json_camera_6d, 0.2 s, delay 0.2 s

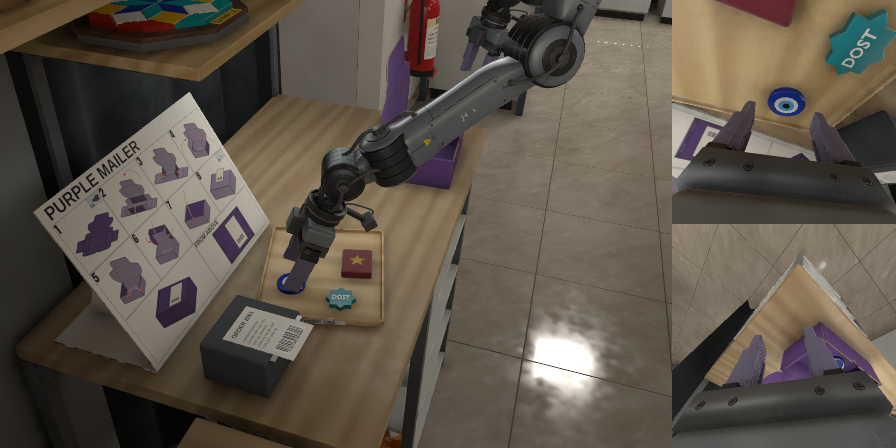R 336 -368 1574, -21 76 62, 53 62 -58, 50. L -75 78 1141, -41 76 51, 7 58 -81, 72. Base. Camera 771, 1 -81 -58
{"right": {"position": [0.336, -0.368, 1.574], "rotation": [0.825, -0.204, 0.527, 0.525, 0.622, -0.581], "gripper": 0.050}, "left": {"position": [-0.075, 0.078, 1.141], "rotation": [0.907, 0.300, 0.294, 0.069, 0.583, -0.810], "gripper": 0.072}, "base": [0.000, 0.000, 0.000]}

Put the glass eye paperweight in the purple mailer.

{"right": {"position": [0.336, -0.368, 1.574], "rotation": [0.825, -0.204, 0.527, 0.525, 0.622, -0.581], "gripper": 0.050}, "left": {"position": [-0.075, 0.094, 1.152], "rotation": [0.907, 0.302, 0.294, 0.069, 0.581, -0.811], "gripper": 0.072}, "base": [0.000, 0.000, 0.000]}
